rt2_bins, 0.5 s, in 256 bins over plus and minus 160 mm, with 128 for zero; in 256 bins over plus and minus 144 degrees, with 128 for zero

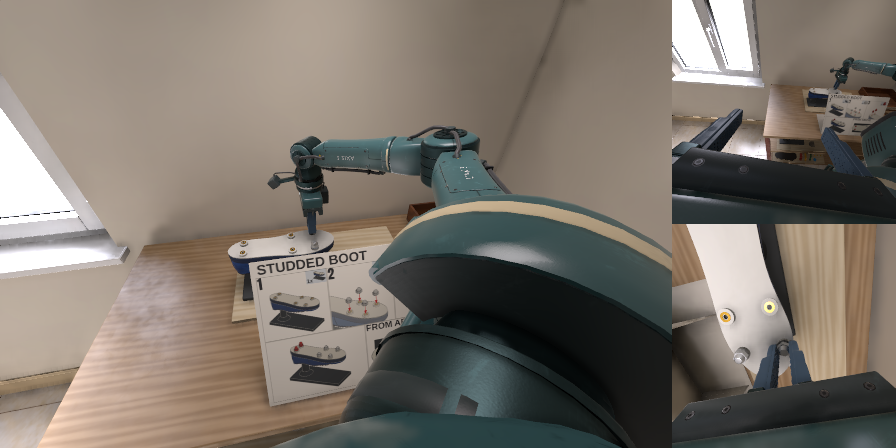R 472 -497 177, 1 1 -100, 74 -67 0, 15. L 266 311 600, 64 -62 -45, -74 -66 -13, 110. Base. Head -54 38. Camera 80 -70 633, 46 -64 -62, -81 -59 0

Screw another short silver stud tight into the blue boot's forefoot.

0 128 128 128 128 129 75 233 128 128 128 128 128 128 0 128 128 128 128 128
